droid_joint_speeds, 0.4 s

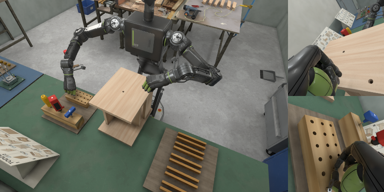R joints 32 65 -44 94 78 -45 -33, 497 -355 858, 13 -13 -98, 70 71 0, 0, tips 18 35 106, 19 55 108, 7 45 64, -10 42 58, -22 41 52. L joints 57 62 -33 111 106 -67 -17, 453 189 1143, 10 -34 -94, -49 80 -34, 0, tips 21 -44 80, 18 -48 125, 7 -44 74, -10 -40 67, -22 -39 59. Torso joints 458. Base. Camera 995 379 1778, -60 -22 -77, -41 91 6

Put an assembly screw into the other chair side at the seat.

[0.04, 0.05, 0.03, 0.07, 0.03, -0.07, 0.04, 1.00, -0.001, -0.003, 0.000, -0.001, 0.003, 0.002, 0.000, -0.003, 0.009, 0.000, 0.001, 0.004, 0.002, -0.001, 0.004, 0.00, 0.00, 0.00, 0.00, 0.00, 0.00, 0.00, 1.00, 0.000, 0.000, 0.000, 0.000, 0.000, 0.000, 0.000, 0.000, 0.000, 0.000, 0.000, 0.000, 0.000, 0.000, 0.000, 0.000, 0.000, 0.000, 0.000]
